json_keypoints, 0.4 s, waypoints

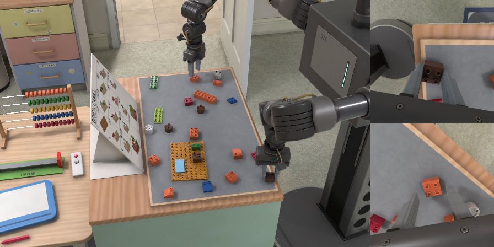R 406 -554 862, 0 0 -100, -78 -62 0, 48. L 375 102 834, 0 0 -100, 91 -42 0, 31. Base. Camera 1001 1051 2035, -24 -72 -65, -94 34 -2
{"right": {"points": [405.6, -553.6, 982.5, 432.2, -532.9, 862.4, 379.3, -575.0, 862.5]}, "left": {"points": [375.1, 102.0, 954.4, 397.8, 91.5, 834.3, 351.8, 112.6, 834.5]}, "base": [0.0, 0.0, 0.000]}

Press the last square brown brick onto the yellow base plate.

{"right": {"points": [405.4, -553.5, 982.6, 432.0, -532.8, 862.6, 379.1, -575.0, 862.7]}, "left": {"points": [504.9, 31.7, 987.5, 514.4, 28.0, 867.5, 495.6, 34.9, 867.5]}}
